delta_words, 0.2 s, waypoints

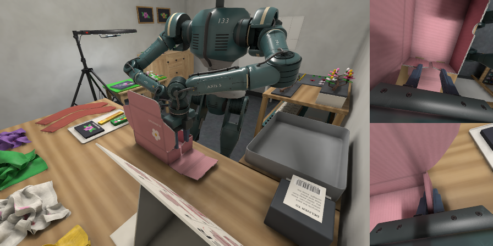R -197 424 627, -45 76 -47, -74 -2 68, 10. L -21 378 506, 2 100 3, 69 -3 72, 44. Base. Camera 450, -1 51 86, 100 2 0

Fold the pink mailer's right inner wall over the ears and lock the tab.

R left 3 down 17 away 1 tipaway 3 tipleft 2 open 4 L right 1 down 10 near 1 tipright 1 open 1 B500500500
